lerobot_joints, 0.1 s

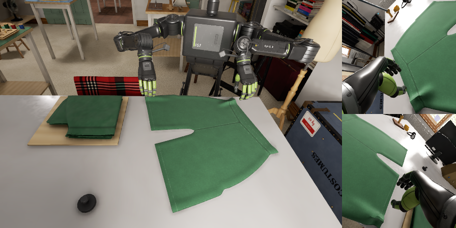R joints 69 52 -56 108 -113 76 -156, 519 -196 109, 0 0 -100, 90 44 0, 46, tips 15 16 124, 21 77 125, 4 77 125, -12 77 122, -28 79 109. L joints 92 53 -86 133 60 -104 103, 413 209 103, -1 0 -100, -89 -46 1, 45, tips 15 -16 125, 21 -77 125, 4 -77 125, -13 -77 121, -28 -80 109. Torso joints 263. Base. Camera 1225 67 618, -73 -17 -66, -25 97 3
{"right_j1.pos": 69.2, "right_j2.pos": 51.7, "right_j3.pos": -56.1, "right_j4.pos": 107.7, "right_j5.pos": -112.6, "right_j6.pos": 75.9, "right_j7.pos": -156.2, "right_grip.pos": 48, "right_thumb_x.pos": 15.3, "right_thumb_y.pos": 16.2, "right_thumb_z.pos": 124.1, "right_index_x.pos": 21.2, "right_index_y.pos": 76.9, "right_index_z.pos": 125.2, "right_middle_x.pos": 3.9, "right_middle_y.pos": 77.0, "right_middle_z.pos": 125.1, "right_ring_x.pos": -12.4, "right_ring_y.pos": 77.3, "right_ring_z.pos": 121.6, "right_little_x.pos": -27.9, "right_little_y.pos": 79.4, "right_little_z.pos": 109.1, "left_j1.pos": 92.5, "left_j2.pos": 52.6, "left_j3.pos": -86.1, "left_j4.pos": 133.5, "left_j5.pos": 59.6, "left_j6.pos": -103.9, "left_j7.pos": 103.0, "left_grip.pos": 47, "left_thumb_x.pos": 14.9, "left_thumb_y.pos": -16.3, "left_thumb_z.pos": 124.5, "left_index_x.pos": 20.8, "left_index_y.pos": -76.6, "left_index_z.pos": 125.2, "left_middle_x.pos": 3.8, "left_middle_y.pos": -76.7, "left_middle_z.pos": 125.1, "left_ring_x.pos": -12.6, "left_ring_y.pos": -77.5, "left_ring_z.pos": 121.4, "left_little_x.pos": -27.7, "left_little_y.pos": -79.6, "left_little_z.pos": 109.1, "t1.pos": 262.7, "forward.pos": 0.0, "left.pos": 0.0, "turn_left.pos": 0.0}

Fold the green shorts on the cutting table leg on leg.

{"right_j1.pos": 70.5, "right_j2.pos": 49.8, "right_j3.pos": -56.2, "right_j4.pos": 105.7, "right_j5.pos": -112.8, "right_j6.pos": 76.7, "right_j7.pos": -156.6, "right_grip.pos": 48, "right_thumb_x.pos": 15.3, "right_thumb_y.pos": 16.4, "right_thumb_z.pos": 124.1, "right_index_x.pos": 21.2, "right_index_y.pos": 77.0, "right_index_z.pos": 125.1, "right_middle_x.pos": 4.3, "right_middle_y.pos": 76.3, "right_middle_z.pos": 124.9, "right_ring_x.pos": -12.6, "right_ring_y.pos": 76.9, "right_ring_z.pos": 121.5, "right_little_x.pos": -27.8, "right_little_y.pos": 79.4, "right_little_z.pos": 109.1, "left_j1.pos": 93.1, "left_j2.pos": 52.8, "left_j3.pos": -85.5, "left_j4.pos": 132.3, "left_j5.pos": 60.1, "left_j6.pos": -103.7, "left_j7.pos": 101.5, "left_grip.pos": 47, "left_thumb_x.pos": 15.0, "left_thumb_y.pos": -15.8, "left_thumb_z.pos": 124.2, "left_index_x.pos": 20.9, "left_index_y.pos": -76.8, "left_index_z.pos": 125.0, "left_middle_x.pos": 3.8, "left_middle_y.pos": -76.6, "left_middle_z.pos": 125.1, "left_ring_x.pos": -12.3, "left_ring_y.pos": -76.9, "left_ring_z.pos": 122.1, "left_little_x.pos": -27.7, "left_little_y.pos": -79.6, "left_little_z.pos": 109.1, "t1.pos": 262.6, "forward.pos": 0.0, "left.pos": 0.0, "turn_left.pos": 0.0}
